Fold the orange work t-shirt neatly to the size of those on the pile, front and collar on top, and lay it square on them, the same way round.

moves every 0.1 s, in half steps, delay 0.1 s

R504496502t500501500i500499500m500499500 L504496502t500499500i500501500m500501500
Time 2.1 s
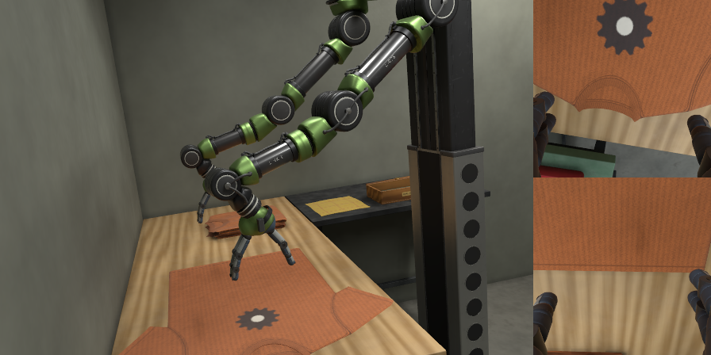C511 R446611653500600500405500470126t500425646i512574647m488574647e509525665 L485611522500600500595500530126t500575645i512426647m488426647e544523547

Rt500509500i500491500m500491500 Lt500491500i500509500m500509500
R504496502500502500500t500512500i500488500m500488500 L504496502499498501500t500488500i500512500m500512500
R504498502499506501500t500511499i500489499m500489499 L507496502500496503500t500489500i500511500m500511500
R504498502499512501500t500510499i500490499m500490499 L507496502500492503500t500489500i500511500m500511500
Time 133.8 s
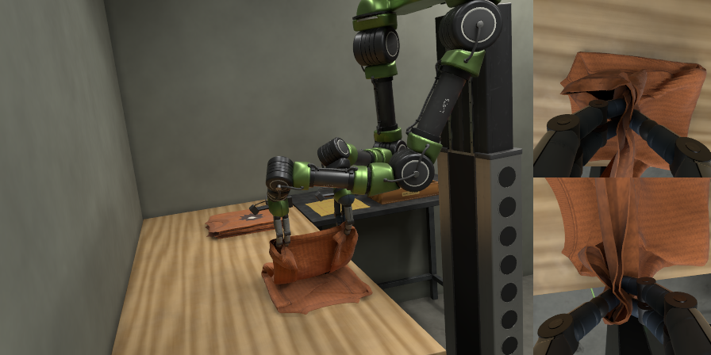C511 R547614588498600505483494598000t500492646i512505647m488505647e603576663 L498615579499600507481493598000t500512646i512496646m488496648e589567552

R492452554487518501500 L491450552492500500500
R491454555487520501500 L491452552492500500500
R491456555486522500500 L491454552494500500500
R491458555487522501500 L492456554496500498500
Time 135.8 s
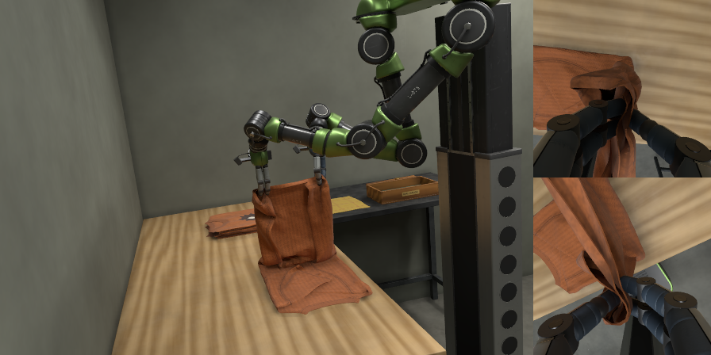C511 R536588643496599484523516596000t500492646i512505647m488505647e618574650 L487589633500600499480501598000t500512646i512496646m488496648e568548579

R498496527 L498496527
R498498521 L499498520
R500498514 L501498513
L501498507
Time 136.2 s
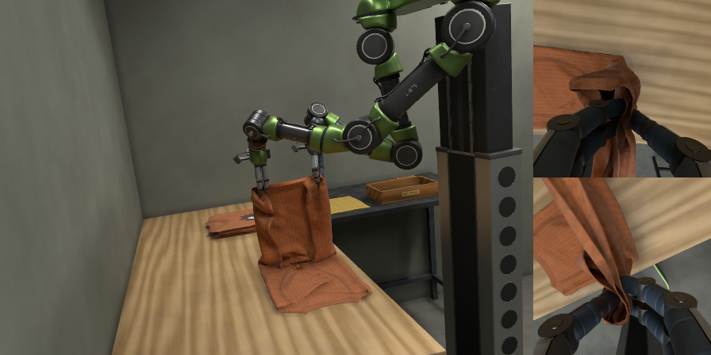C511 R535588648496599485523516596000t500492646i512505647m488505647e615574649 L486589638500600499480501598000t500512646i512496646m488496648e566545582

R503498503 L501498504
hold
hold
hold
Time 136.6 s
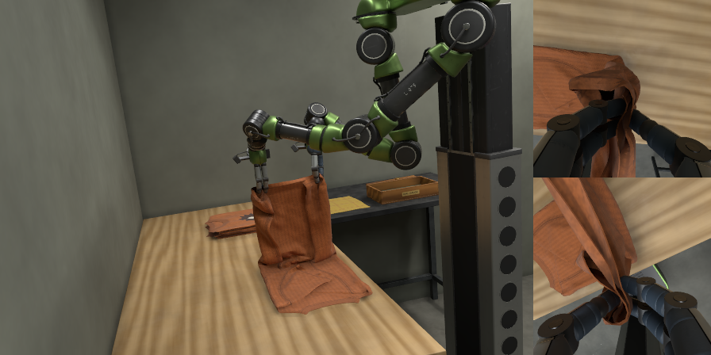C511 R535588649496599485523516596000t500492646i512505647m488505647e614574649 L486589639500600499480501598000t500512646i512496646m488496648e566544582

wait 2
L504498496
R504498499
L504496496
hold
R503498497
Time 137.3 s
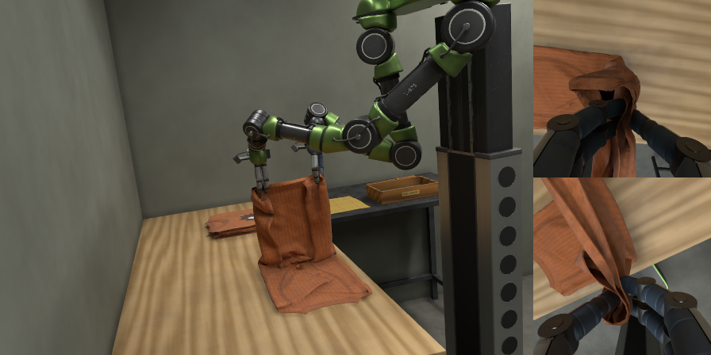C511 R535588649496599485523516596000t500492646i512505647m488505647e614574649 L486589639500600499480501598000t500512646i512496646m488496648e566544582

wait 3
R504498496 L503498494
R506498489 L505496490
R508496479 L506496480
R508494471501500501500 L508492471
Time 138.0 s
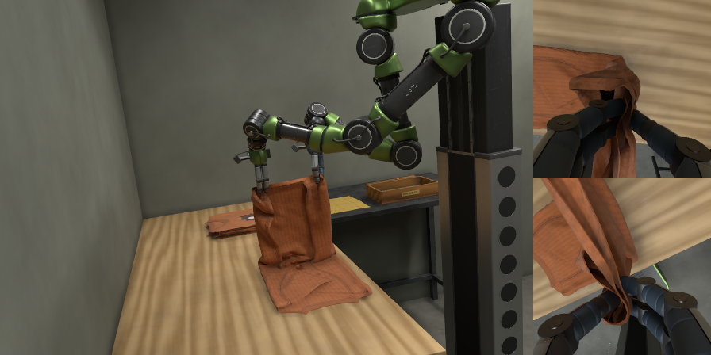C511 R535588648496599485523516596000t500492646i512505647m488505647e614574649 L486588638500600499480501598000t500512646i512496646m488496648e566545582

R511492459 L511492459
R514490451503502500500 L513490450
R515490442503500500500 L515490442
R515490440504500502500 L515490440
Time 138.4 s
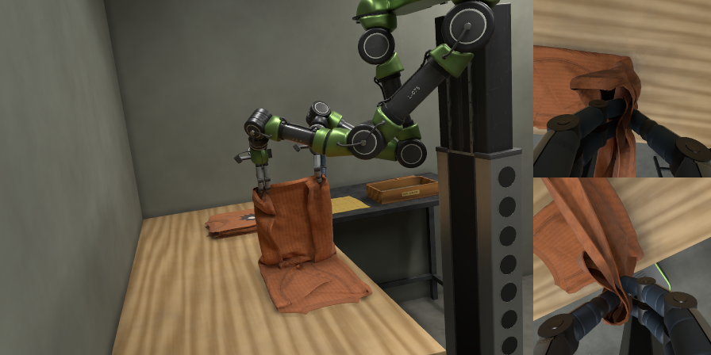C511 R537586640496599486523514596000t500492646i512505647m488505647e618574650 L488587630500600500480500598000t500512646i512496646m488496648e568548578

R516490438 L515490437
R515490437501500501500 L515490437
R514492435503498500500 L514490435
R514494435503494500500 L515492437
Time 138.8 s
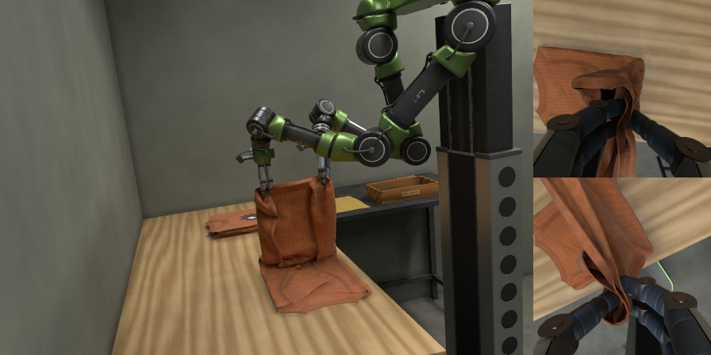C511 R539585629495599488523512597000t500492646i512505647m488505647e621573656 L490586619500600500480500598000t500512646i512496646m488496648e571553573

R514494435504492502500 L515492437
R513494438503490503500 L515492440
R515492445503492503500 L512492445
R514492457501492501500 L511494457
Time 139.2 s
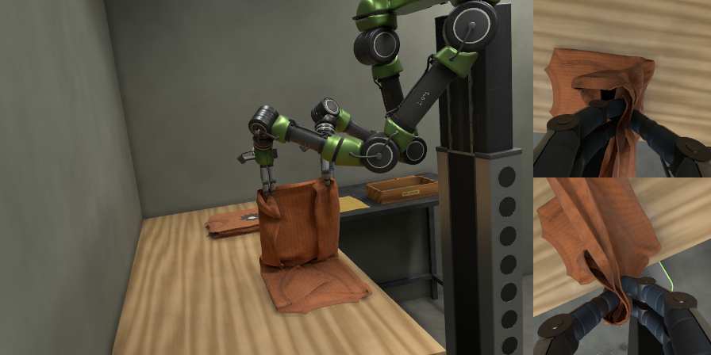C511 R541584618495599491518510598000t500492646i512505647m488505647e619573661 L492584608500600500480500598000t500512646i512496646m488496648e574556568

R512494469 L508494468
R508496479500496500500 L506496480
L505498490
hold
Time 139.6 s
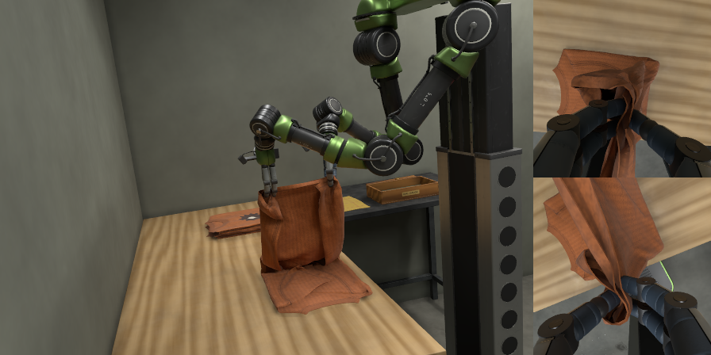C511 R542583613495600492515509598000t500492646i512505647m488504647e616574663 L493584603500600500480500598000t500512646i512496646m488496648e575558565

L503498497
hold
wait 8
R506500497501500501500 L503500497
R507502493501498501500 L504504493
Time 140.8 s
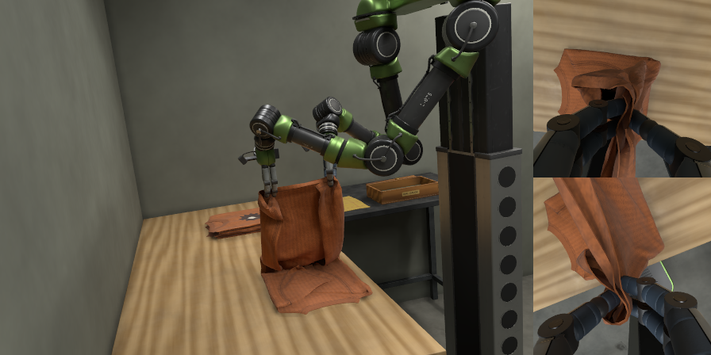C511 R542583613495600491514509599000t500492646i512505647m488504647e616574663 L493584603500600499480501598000t500512646i512496646m488496648e575558565

R510506488504496502500 L506508486503500500500
R511510482507496502500 L509512481504500502500
R511516473510494502500 L511516473507500502500
R512522466511492500500 L514522468507500502500
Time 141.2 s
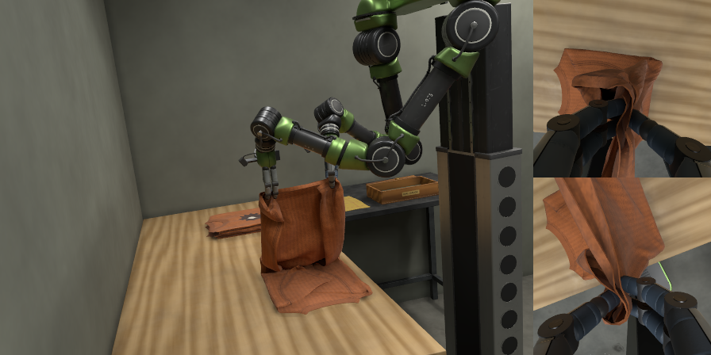C511 R543584611494600494513507599000t500492646i512505647m488504647e615574665 L494585601500600501480499598000t500512646i512496646m488496648e576559563

R517530460513490502500 L517530460508500500500
R519536455514490500500 L519534455510500502500
R520540451517488501500 L520540451511500503500
R520542448517488501500 L520544451511500503500
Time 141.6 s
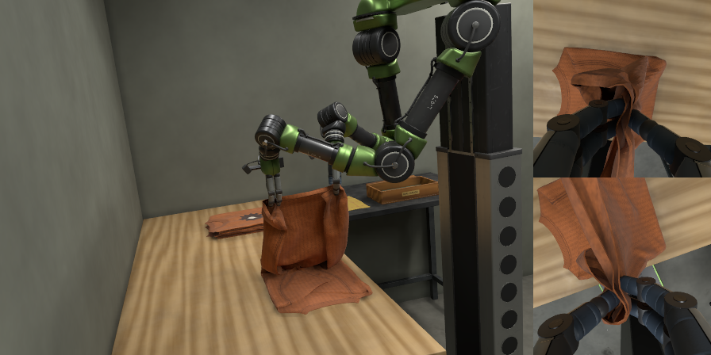C511 R545590605494600501507499600000t500492646i512505647m488504647e612574667 L496590595499600506480494598000t500512646i512496646m488496648e581563559

R522546450517488501500 L519548450513500502500
R521548453518488499500 L520548451513500502500
R521550453518488499500 L521550453514500503500
R521552455517488498500 L521550455514500503500
